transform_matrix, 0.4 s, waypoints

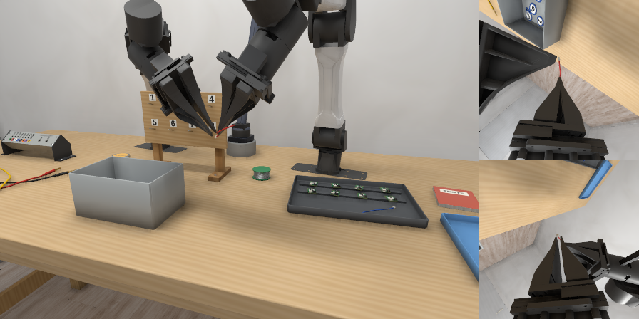R 435 153 1015, 19 81 -55, -66 52 54, 6. L 458 191 1023, 41 -43 -80, -13 84 -52, 0. Camera 876 430 1117, -86 -43 -29, -44 90 -1
right matrix: -0.725 -0.662 0.190 0.435 -0.264 0.522 0.811 0.153 -0.636 0.538 -0.553 1.015; gripper: 0.006
left matrix: -0.901 -0.133 0.413 0.458 -0.322 0.843 -0.430 0.191 -0.291 -0.521 -0.803 1.023; gripper: 0.000

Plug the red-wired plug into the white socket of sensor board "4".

right matrix: -0.730 -0.657 0.186 0.434 -0.268 0.526 0.807 0.147 -0.628 0.540 -0.560 1.014
